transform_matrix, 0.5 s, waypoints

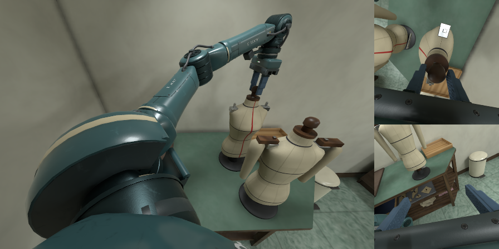R 320 -315 977, 57 71 -42, 75 -66 -9, 110. L 572 385 1175, -1 0 -100, 40 92 -1, 41. Base. Head 61 37. Camera 72 76 1376, 39 70 -60, 87 -49 0
right matrix: 0.336 0.750 0.570 0.320 0.262 -0.655 0.708 -0.315 0.905 -0.088 -0.417 0.977; gripper: 0.110
left matrix: -0.917 0.399 -0.007 0.572 0.399 0.917 -0.003 0.385 0.005 -0.005 -1.000 1.175; gripper: 0.041
base: 0.000 0.000 0.000
head: 1.061 0.638

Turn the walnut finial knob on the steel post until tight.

left matrix: -0.924 0.382 -0.005 0.571 0.382 0.924 -0.003 0.385 0.004 -0.004 -1.000 1.175; gripper: 0.001
